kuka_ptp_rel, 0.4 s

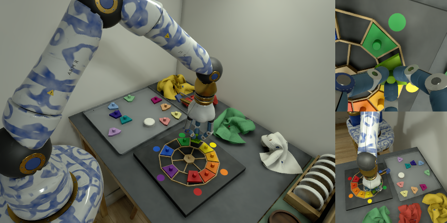R joints 8 35 -24 99 18 50 -6, 495 -209 66, 1 0 -100, 83 -55 1, 7, tips 0 -12 146, 10 6 146, -10 6 146. Torso joints 482. Base. Camera -47 -406 611, 67 40 -62, 55 -83 6

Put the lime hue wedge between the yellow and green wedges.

PTP_REL {A1 -0.01, A2 0.50, A3 0.08, A4 0.06, A5 0.32, A6 -0.43, A7 0.39}
GRIP(0.0)
SET_index({index_x 2.0, index_y 1.5, index_z 0.9})
SET_middle({middle_x -1.7, middle_y 1.7, middle_z 1.6})
